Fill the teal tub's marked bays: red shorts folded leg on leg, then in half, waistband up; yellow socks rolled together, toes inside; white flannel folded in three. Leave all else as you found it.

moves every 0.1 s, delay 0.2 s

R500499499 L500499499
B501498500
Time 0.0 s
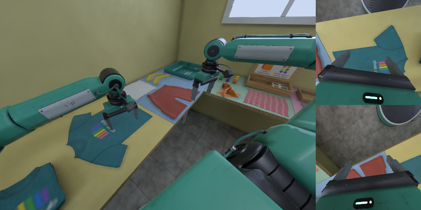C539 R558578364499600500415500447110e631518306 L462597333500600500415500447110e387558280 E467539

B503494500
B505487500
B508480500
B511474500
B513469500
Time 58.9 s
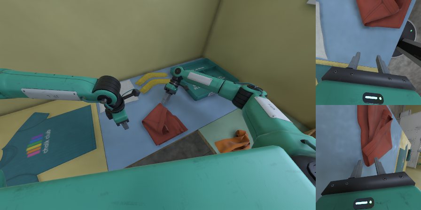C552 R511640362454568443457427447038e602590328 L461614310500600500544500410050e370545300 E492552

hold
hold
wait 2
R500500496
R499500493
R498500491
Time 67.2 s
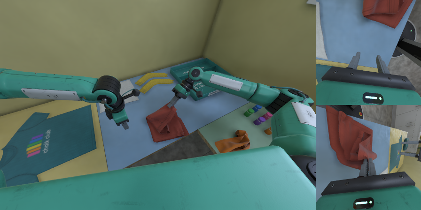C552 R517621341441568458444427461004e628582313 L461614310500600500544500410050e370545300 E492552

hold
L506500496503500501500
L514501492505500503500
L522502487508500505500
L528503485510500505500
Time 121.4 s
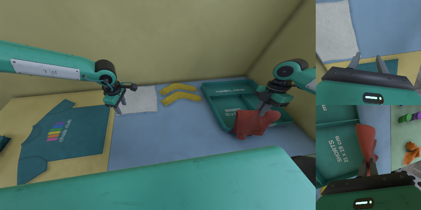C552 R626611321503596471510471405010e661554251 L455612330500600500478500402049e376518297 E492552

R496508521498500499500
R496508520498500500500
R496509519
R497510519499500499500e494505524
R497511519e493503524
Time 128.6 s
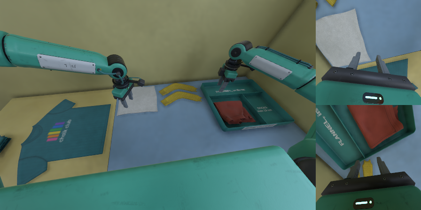C552 R596613370500600493474493404047e646563295 L462613342500600500465500406049e385521304 E492552

R486501510501517500500 L514504521501508499500e520507514
R487501510501517500500 L515505521500507499500
R487502510501517499503e491500512 L515505521500507500500
R488502509501517499500 L516505520501508500500
R488502509502517499497 L516506520501508500500
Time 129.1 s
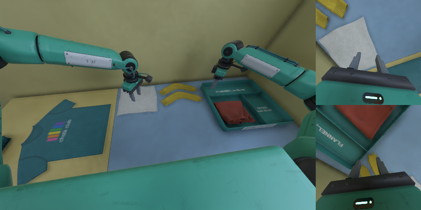C552 R589614376499600495444495418047e642564301 L471616354500600499452500412046e395526312 E492552

R489503509502517500500 L515507519501508500503
R489503510501517500500 L516507519500508500497
R489503510501516499500 L516507519500508500500
R490504510501516499500 L517507519501508500494
R490504509502517500500 L517507518501508500500
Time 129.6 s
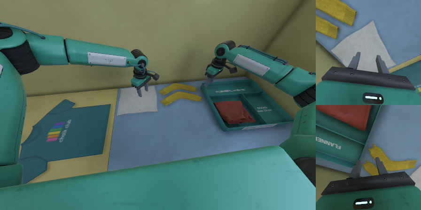C552 R583616382499600497420497441044e637565307 L480620365500600499439499421048e406532319 E492552

R491504509502517500497 L517508517501508500500
R491505509501517499507 L517508517501508500500
R491506510500517499500e488500512 L517508518501507499500
R492508510500517500500e489503510 L517510517500506499500
R493510510501517500500e489507509 L517511515500505500503
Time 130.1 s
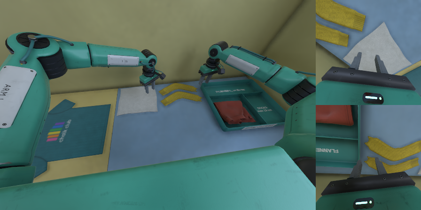C552 R578620388500600500404500473041e631567313 L491625377500600500426500432042e421541324 E492552

R493515509500517500500e487508511 L517512514501504500500
R493517509500517500503e488509509 L516513514501504500496
R492520509501517500500e488509509 L516514514501504500500
R493521509501516500494 L517515513501504500496
R495519509500515500500 L515514511500504500500
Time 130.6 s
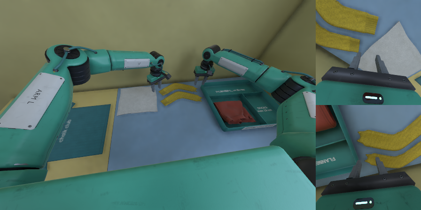C552 R574627394500600499400500502044e627570317 L500631385500600500421500439044e432549326 E492552

R495517508500514500500 L513512509500504500500
R496514505500511500500 L510509507501503500500
R497509503501507500500 L507506504
R498503501501504500500 L503502501
R499500500
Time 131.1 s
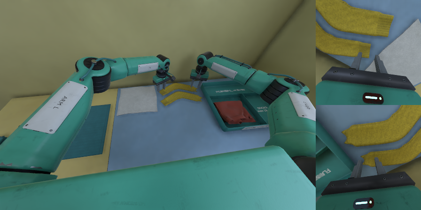C552 R572638398500600499404500529038e621575320 L508639391500600499417500445040e446558326 E492552

L499499499
hold
hold
R499500499 L499500499
R499502499 L499501499
R499503499 L499503498
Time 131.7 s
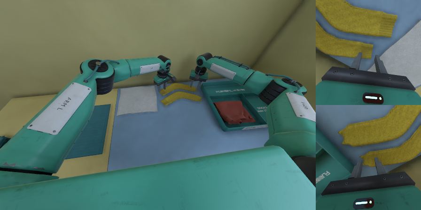C552 R572639399500600500405500533038e621575320 L510640392500600500417500445040e448559326 E492552

R499504500 L499504498
R500504500500499500500 L499504499
R500504500 L499504499
R500504500 L499504498500501500500
R499504500 L499504498
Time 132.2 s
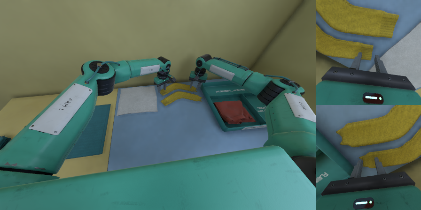C552 R572642400500600500405500532038e620576320 L510642392500600500417500445040e448560326 E492552

R499503500 L499504499
R500504500 L499504499
R500504500 L499504498
R500504500 L499504498
R499504500 L499504499
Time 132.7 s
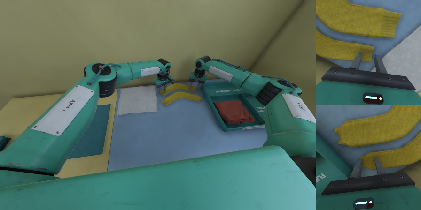C552 R572645400500600500405500532038e620578321 L509645392500600500416500445040e449562326 E492552

R499504500 L499504499
R500503500 L499503498
R499499499 L499499498
hold
hold
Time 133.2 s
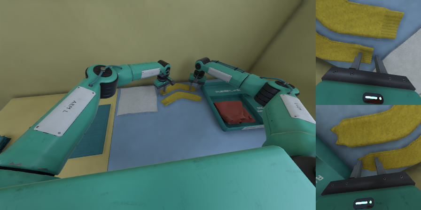C552 R572647401499600500405499532038e619579321 L510647392500600500416500445040e449564326 E492552

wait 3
R500499499
hold
R500500499 L499500499
L499501499
R500501499500500499500
R499501499
R499501499500500500490 L499501499500500500490
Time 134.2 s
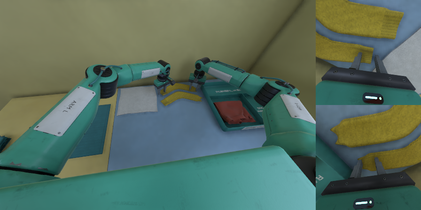C552 R572647401500600500405500532039e619579321 L510647392500600500416500445040e449564326 E492552

R498501499 L501501499
R497501500500500499490 L502501500500500500480
R496501500500500499490 L502501501
R495501500500500500490 L502501501500500500490
R495501500 L503501501
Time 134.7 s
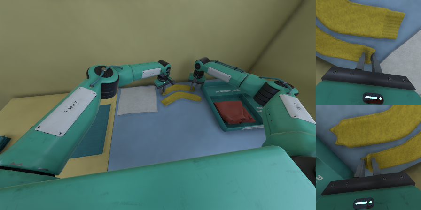C552 R571647401500600500405500532018e618579322 L510647393500600500416500445020e451564326 E492552

R496501500500500500495 L503501501500500500495
R495501500500500499495 L503501501500500500495
R496501500 L502501500
R497501500 L501501500
hold
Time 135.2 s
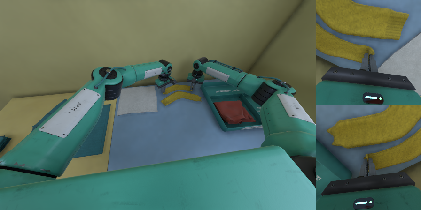C552 R569647402500600500405500532004e617579322 L512647394500600500416500445004e454566325 E492552

hold
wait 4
R499496499 L500496499
R499490499 L500491498
R499483499500500501500 L500483498
R498477498 L500477498
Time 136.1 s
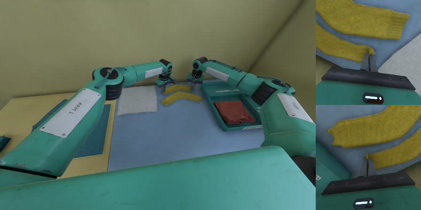C552 R569646402500600500405500532004e617579322 L513646394500600500416500445004e455565325 E492552

R499475497 L501476496
R499476497 L500476496
R499477495 L500477494
R500478492 L500478492
R501480490 L501481489
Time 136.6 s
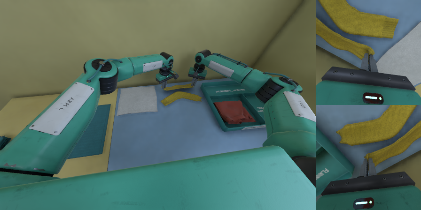C552 R569635401499600500405499532004e618575322 L513634393500600500416500445004e451558325 E492552

R502484489 L501484488
R501488490 L500488490
R500491493 L500491493
R500495496
L499498498
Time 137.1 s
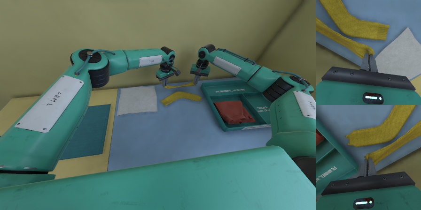C552 R569626396499600500405499532004e623572320 L514626388500600500416500445004e446551326 E492552

hold
hold
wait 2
R499499495e500496501 L499499495
R500499491e503498498 L500500491
R501500487e506501495 L501501487
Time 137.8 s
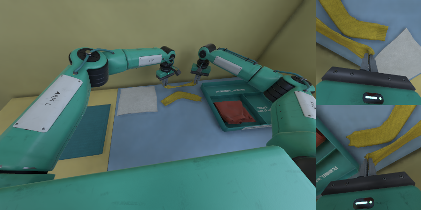C552 R569626396499600500405499532004e623572319 L514626388500600500416500445004e446550326 E492552

R502503483500500499500 L502502484
R502504483 L502504483
R501506484 L502506484500499500500
R500509486 L502509486
R500512488 L501512488
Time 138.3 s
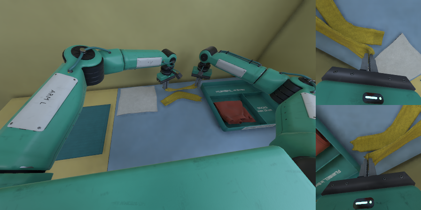C552 R570627388500600500405500532004e628571315 L515627380500600500416500445004e442548326 E492552

R501513489 L501514489
R500513490 L501514490
R500513490 L501513490
R500513490 L500513490
R501513490 L500513491
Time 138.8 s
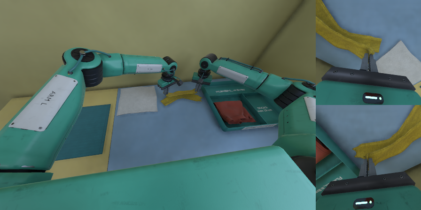C552 R571634383500600500405500532004e631574312 L516634375500600500417500445004e441550326 E492552

R501513491 L500514491e503505500
R500512493 L500513492e504504500
R500512494 L501511493e502509500
R500510495 L500509495e502509500
R500506497 L499505497
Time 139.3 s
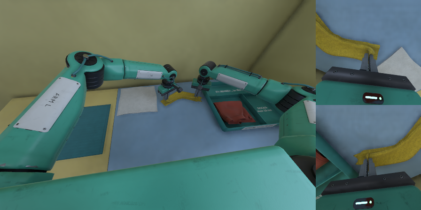C552 R571642379500600500405500532004e632577309 L516642371500600500417500445004e441553326 E492552

R499502498 L500502497
L500500498
hold
hold
R502499499500500500508 L497498498500501500508
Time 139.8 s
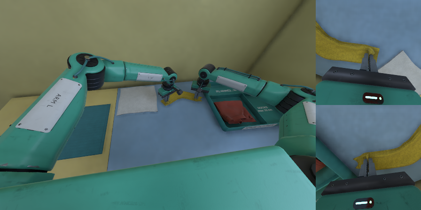C552 R571645378500600500405500532004e633577309 L516645370500600500417500445004e441554327 E492552

R504498498500500500520 L496497497500501500520
R505497498 L495497496
R505497497500500500510 L494497495500500500510
R505497497 L493497496
R505496497500500500504e503496497 L494496496500500500504
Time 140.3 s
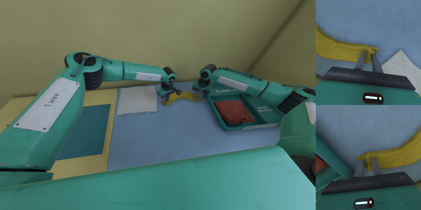C552 R574644377500600500405500532034e634577307 L515644368500600500416500445034e439553327 E492552

R504493497e503493498 L495493496
R504489498e502495499 L496489496
R503484498 L496485497
R503480498500500500504 L496481497500500500504
R502478498 L497479497
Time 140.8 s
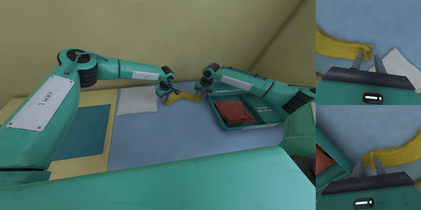C552 R576641376500600500405500532038e636575306 L513641367500600500416500445038e436551326 E492552

R501480498 L498480497
R501487499 L498487498
hold
hold
hold
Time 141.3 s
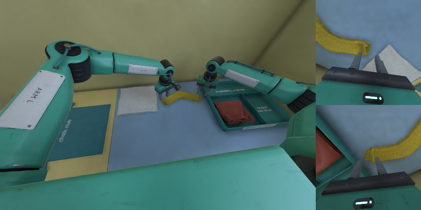C552 R577633376500600500405500532042e637572305 L511632366500600500416500446042e433545326 E492552

R495498498501499500500 L496497498502503499504
R491496497501497500500 L492494496503507497500
R486495497500494500500 L488491494504511495500
R483494497500492500500 L485489493504514494500
R481494497500492499500 L484489492505515494500
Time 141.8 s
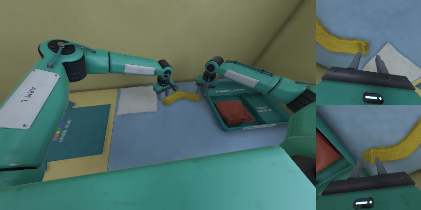C552 R575632375500600500404500529042e637572305 L509631365503600503412504452046e430544326 E492552

R482494497500492499505 L485489492505516494500
R482494497500492500500 L486490493505516494504
R482495497500492500500 L486490493505515494500
R482496496500492500497e491497510 L486490492505515494500
R482496496501491500500e491499509 L486491493505516495500
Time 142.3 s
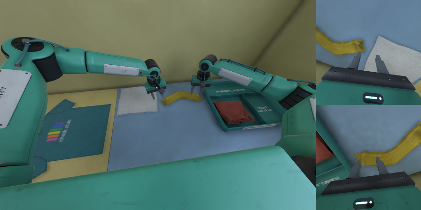C552 R565630374500600500401500514047e633573310 L501626362516598509404518480046e413541322 E492552

R482496497501492500500e490502509 L487492493505516494500
R481498497500492500500e489502510 L488492493505515494505
R481498497500492500500 L488492493507514495500
R481498496500492500500 L489492493509513495500
R480499496500492500500 L489493493510512495500
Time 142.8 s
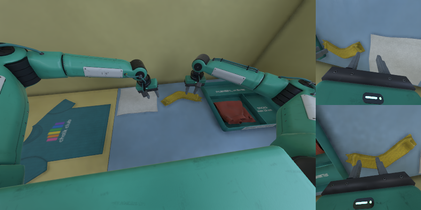C552 R554628373500600500400500496044e628573316 L494621358532594513406530515051e394542316 E492552

R479499496500492500500 L489494493512511495500
R479499496500492500500 L489493493512511495505e477502486
R480499496500492500500 L489493493512511495503e477502485
R480500496500492500500 L490493493512511494500
R479500497500492500500 L491494493512511494500
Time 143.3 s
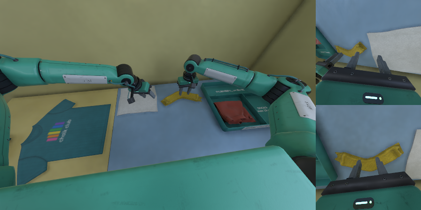C552 R543628372500600500402500480044e621574321 L488617355545586525415532542054e381543308 E492552

R479500497500491500500 L491494494513511495500
R480500496500492500500 L491494494513511495500
R481500496500492500500 L491494494512511495500
R481500496500492500500 L491494493512511495503
R481500497500492500500e485499509 L492494493513511495500
